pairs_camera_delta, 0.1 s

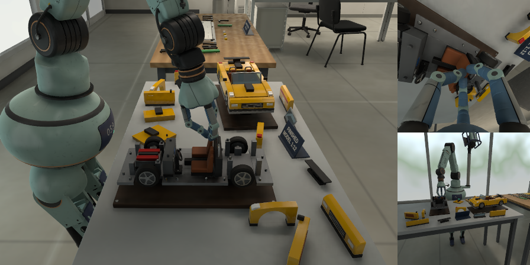R 23 2 835, 23 85 47, 97 -20 -13, 6, tips 0 -3 144, 14 6 145, -14 6 145. Base. Camera 550, 0 -87 -49

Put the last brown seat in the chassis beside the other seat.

position x=-1 y=+6 z=+3 rotation rx=+0.0 ry=+0.0 rz=+0.1 grip=-6 thumb thumb_x=+0 thumb_y=+9 thumb_z=-5 index index_x=-22 index_y=-6 index_z=-12 middle middle_x=+21 middle_y=-7 middle_z=-12 | base forward=+0 left=+0 turn_left=+0.0
